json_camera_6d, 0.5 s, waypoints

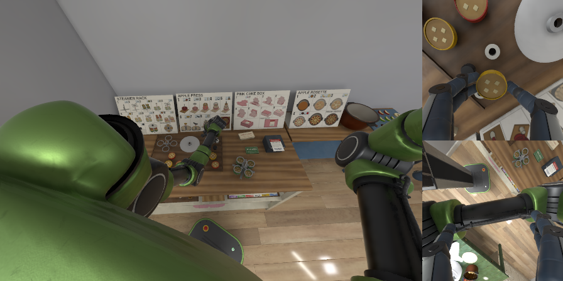R 300 107 176, 0 59 81, 54 -68 49, 126, tips 0 -75 146, 12 74 147, -12 74 147. L -8 -11 1042, 0 58 81, -71 -57 41, 44, tips 0 30 145, 12 -30 147, -12 -31 146. Base. Head 33 54. Camera 1706, 0 -59 -81
{"right": {"position": [0.300, 0.107, 0.176], "rotation": [-0.839, -0.440, 0.320, 0.544, -0.679, 0.492], "gripper": 0.126, "thumb": [0.000, -0.075, 0.146], "index": [0.012, 0.074, 0.147], "middle": [-0.012, 0.074, 0.147]}, "left": {"position": [-0.008, -0.011, 1.042], "rotation": [-0.702, 0.579, -0.415, -0.712, -0.568, 0.412], "gripper": 0.044, "thumb": [0.000, 0.030, 0.145], "index": [0.012, -0.030, 0.147], "middle": [-0.012, -0.031, 0.146]}, "base": [0.000, 0.000, 0.000], "head": [0.576, 0.942]}

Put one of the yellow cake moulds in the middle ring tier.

{"right": {"position": [0.302, 0.107, 0.176], "rotation": [-0.839, -0.440, 0.320, 0.544, -0.680, 0.492], "gripper": 0.126, "thumb": [0.000, -0.075, 0.146], "index": [0.012, 0.074, 0.147], "middle": [-0.012, 0.074, 0.147]}, "left": {"position": [0.175, 0.062, 0.973], "rotation": [-0.777, 0.507, -0.372, -0.629, -0.630, 0.455], "gripper": 0.029, "thumb": [0.000, 0.017, 0.142], "index": [0.012, -0.019, 0.145], "middle": [-0.012, -0.020, 0.144]}, "base": [0.000, 0.000, 0.000], "head": [0.575, 0.942]}
